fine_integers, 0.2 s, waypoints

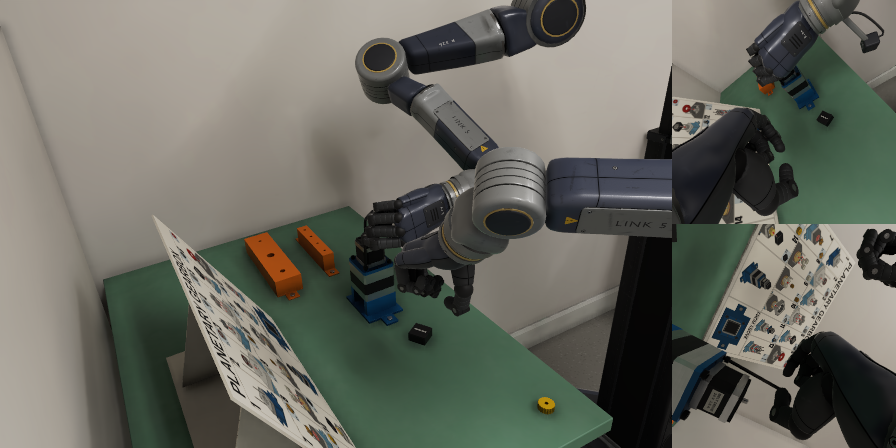R 501 -151 179, 63 -75 -21, 76 65 0, 7, tips 17 31 107, 18 63 108, 6 43 74, -10 42 64, -21 39 58. L 509 72 171, 0 0 -100, -9 100 0, 7, tips 17 -32 106, 18 -63 108, 7 -43 74, -10 -40 66, -21 -39 59. Base. Camera 845 539 607, -35 -81 -47, -90 44 -9
50078,-15130,17879,7641,16540,-6201,677,1710,3121,10654,1799,6251,10814,629,4346,7390,-1016,4156,6436,-2127,3945,5818,50878,7160,17103,1452,-31371,33,652,1713,-3159,10621,1814,-6309,10820,657,-4313,7430,-953,-4042,6570,-2144,-3874,5915,0,0,0

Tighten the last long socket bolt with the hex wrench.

49261,-14066,18079,7657,16507,-6190,658,1710,3092,10740,1795,6238,10803,627,4359,7418,-1019,4153,6453,-2109,3952,5931,50882,7196,17114,1453,-31370,37,745,1713,-3159,10621,1815,-6248,10816,657,-4315,7441,-954,-4045,6578,-2099,-3876,5832,-7,-4,1
